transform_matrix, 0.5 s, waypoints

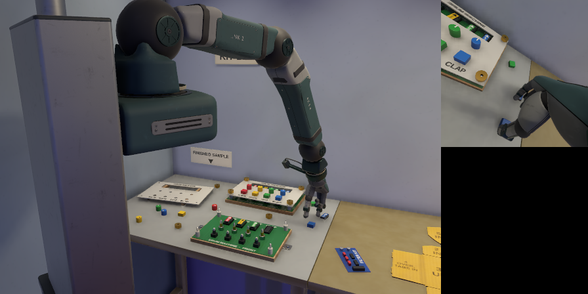R 645 98 33, -29 -4 -96, 95 14 -29, 42, tips 15 8 124, 15 85 125, 7 44 74. Base. Camera -223 -601 550, 56 79 -26, 81 -59 -1
matrix: -0.142 0.948 -0.285 0.645 0.990 0.136 -0.042 0.098 -0.001 -0.288 -0.958 0.033; gripper: 0.042; thumb: 0.015 0.008 0.124; index: 0.015 0.085 0.125; middle: 0.007 0.044 0.074
base: 0.000 0.000 0.000

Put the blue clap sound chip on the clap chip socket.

matrix: -0.103 0.989 -0.102 0.669 0.995 0.104 0.003 0.094 0.014 -0.101 -0.995 0.043; index: 0.015 0.086 0.125; middle: 0.007 0.044 0.073
